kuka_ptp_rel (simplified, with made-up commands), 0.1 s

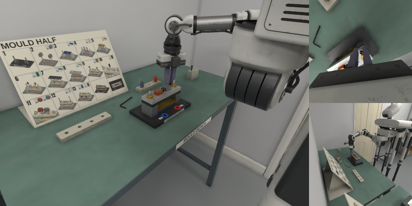R joints 87 102 -89 123 -79 84 56, 606 -163 99, 0 1 -100, -34 -94 -1, 14. Torso joints 673. Base. Camera 138 403 418, 60 -62 -51, -70 -71 4

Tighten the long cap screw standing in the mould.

PTP_REL {A1 -0.32, A2 -0.71, A3 0.46, A4 0.07, A5 -0.31, A6 0.84, A7 -12.32}
